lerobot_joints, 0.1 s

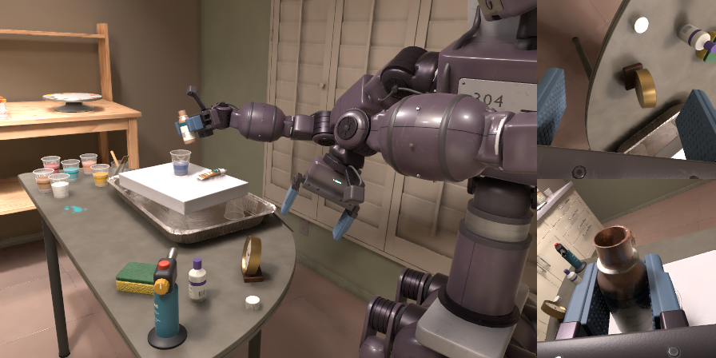R joints -18 48 56 78 -44 59 -60, 356 -785 988, 98 16 -6, 13 -93 -35, 32. L joints 100 16 -82 94 -116 68 139, 538 -215 930, 26 -29 -92, 52 -76 39, 94. Torso joints 187. Camera 1125 151 1222, -74 -60 -31, -64 77 5
{"right_j1.pos": -17.8, "right_j2.pos": 47.7, "right_j3.pos": 55.5, "right_j4.pos": 78.0, "right_j5.pos": -43.5, "right_j6.pos": 59.2, "right_j7.pos": -59.8, "right_grip.pos": 34, "left_j1.pos": 99.7, "left_j2.pos": 15.9, "left_j3.pos": -81.7, "left_j4.pos": 93.6, "left_j5.pos": -116.0, "left_j6.pos": 68.1, "left_j7.pos": 138.9, "left_grip.pos": 100, "t1.pos": 187.1}

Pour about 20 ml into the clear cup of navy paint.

{"right_j1.pos": -15.4, "right_j2.pos": 49.4, "right_j3.pos": 58.0, "right_j4.pos": 71.2, "right_j5.pos": -45.1, "right_j6.pos": 64.6, "right_j7.pos": -70.8, "right_grip.pos": 24, "left_j1.pos": 99.7, "left_j2.pos": 15.9, "left_j3.pos": -81.7, "left_j4.pos": 93.6, "left_j5.pos": -116.0, "left_j6.pos": 68.1, "left_j7.pos": 138.9, "left_grip.pos": 100, "t1.pos": 187.1}
